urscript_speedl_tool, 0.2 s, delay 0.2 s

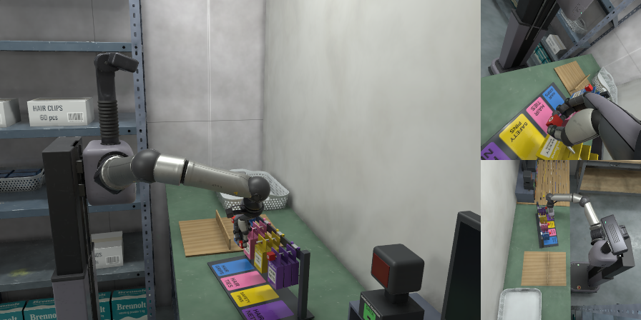R 13 532 1062, 7 99 -12, -37 14 92, 13, tips 13 27 104, 20 52 105, 5 53 105, -8 36 47. Base. Camera 721, 0 26 97, 100 -1 0

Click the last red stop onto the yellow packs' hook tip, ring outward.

speedl(in_tool([-0.006, -0.001, -0.001, 0.00, 0.00, 0.00]), a=5)
rq_move(255)
set_thumb([0.000, 0.000, 0.000])
set_index([0.000, 0.000, 0.000])
set_middle([0.000, 0.000, 0.000])
set_ring([0.000, 0.000, 0.000])
set_base([0.000, 0.000, 0.00])
